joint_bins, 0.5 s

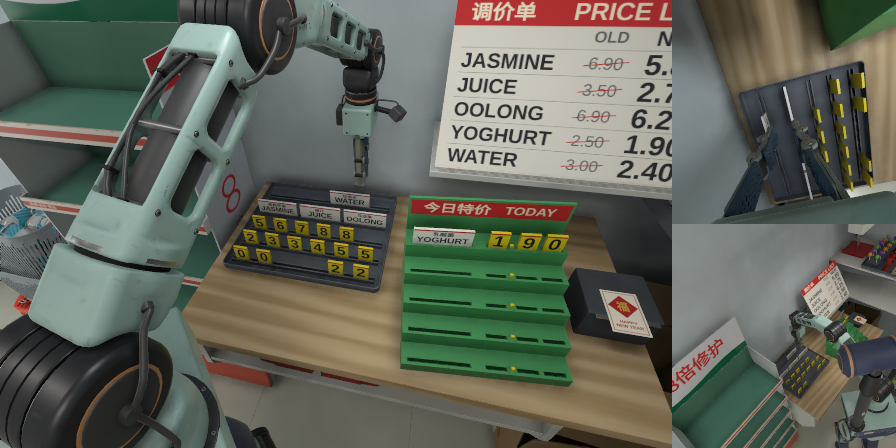R joints -33 52 0 64 0 64 -101, 560 352 162, 0 0 -100, -71 -70 0, 26. Torso joints 436. Base. Camera 155 -230 658, 36 64 -68, 85 -53 -5

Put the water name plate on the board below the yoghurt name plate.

115 175 130 73 126 136 145 48 128 128 128 128
